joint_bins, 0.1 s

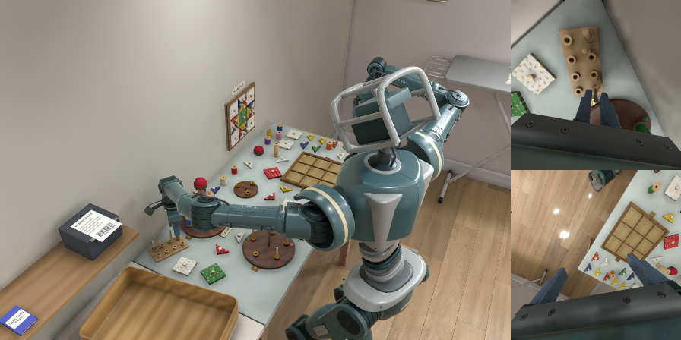R joints 133 78 -116 102 -78 104 -132, 390 -429 302, 0 1 -100, 42 91 1, 110. L joints 87 44 -110 57 -80 71 77, 567 391 58, 0 0 -100, 91 -42 -1, 16. Torso joints 409. Base. Camera -520 916 1241, 61 -50 -61, -64 -77 -1

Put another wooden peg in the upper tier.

128 128 128 128 128 128 128 255 128 128 128 128 128 128 128 36 128 128 128 128
